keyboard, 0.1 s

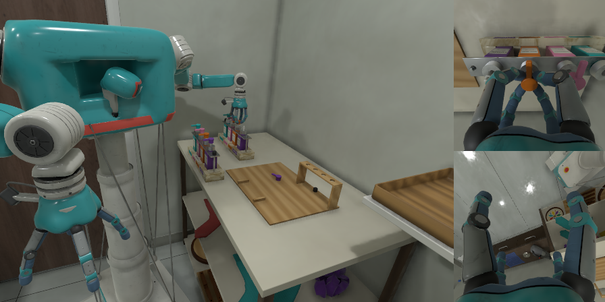R -230 328 306, 0 100 0, 75 0 66, 126, tips 0 -73 123, 72 0 123, 0 72 123, -72 0 123. L 78 370 1270, 1 100 0, -91 1 41, 18, tips 0 16 122, 16 0 122, 0 -15 122, -15 0 122. Base. Camera 542, 2 40 92, 100 -4 0

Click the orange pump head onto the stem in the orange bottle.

L> r3 w1 x15
